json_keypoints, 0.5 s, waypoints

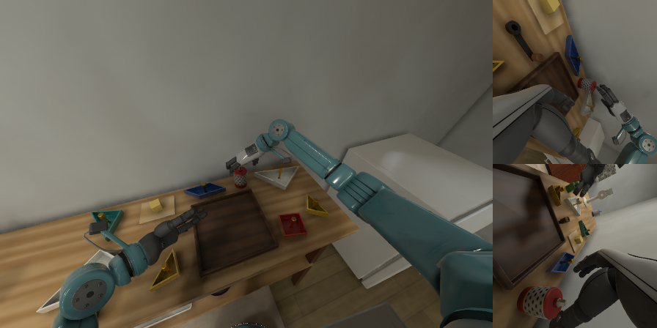R 607 -126 143, 46 7 -88, -15 99 0, 88, tips 15 -4 125, 21 98 125, 4 98 125. L 391 47 207, 30 -92 27, -54 7 84, 96, tips 15 12 123, 21 -106 124, 4 -106 125. Base. Head -14 41. Camera 127 -21 584, 73 -18 -66, -24 -97 0
{"right": {"points": [551.5, -134.9, 249.3, 614.7, -179.7, 143.0, 598.9, -73.3, 143.2], "thumb": [15.1, -4.5, 124.7], "index": [21.1, 97.8, 125.3], "middle": [3.9, 98.3, 125.3]}, "left": {"points": [355.4, 157.0, 175.1, 359.4, 50.7, 255.4, 422.4, 42.9, 158.3], "thumb": [15.1, 12.0, 123.1], "index": [21.2, -105.7, 124.2], "middle": [4.1, -106.2, 125.3]}, "base": [0.0, 0.0, 0.000], "head": [-0.245, 0.716]}

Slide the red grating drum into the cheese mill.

{"right": {"points": [588.7, -129.7, 172.3, 653.1, -174.4, 66.6, 636.4, -67.7, 66.5], "thumb": [15.2, -4.9, 124.7], "index": [21.0, 98.0, 125.2], "middle": [4.1, 99.1, 125.3]}, "left": {"points": [355.6, 157.4, 175.0, 359.5, 51.1, 255.3, 422.4, 43.3, 158.2], "index": [21.2, -105.6, 124.3], "middle": [4.1, -106.1, 125.3]}, "base": [-0.1, -0.1, 0.000]}
